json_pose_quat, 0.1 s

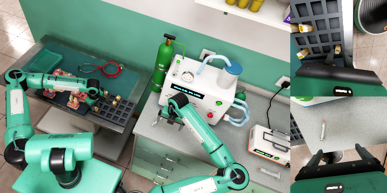R 512 -264 257, 0 0 -100, 0 -100 0, 110. L 543 200 71, -1 0 -100, -96 29 1, 30. Camera -79 -243 1248, 57 13 -81, 36 -93 11
{"right": {"position": [0.512, -0.264, 0.257], "rotation": [0.000, 1.000, 0.000, -0.001], "gripper": 0.110}, "left": {"position": [0.543, 0.200, 0.071], "rotation": [0.003, 0.597, -0.802, -0.003], "gripper": 0.030}}

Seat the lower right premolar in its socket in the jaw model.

{"left": {"position": [0.546, 0.198, 0.066], "rotation": [0.004, 0.604, -0.797, 0.001]}}
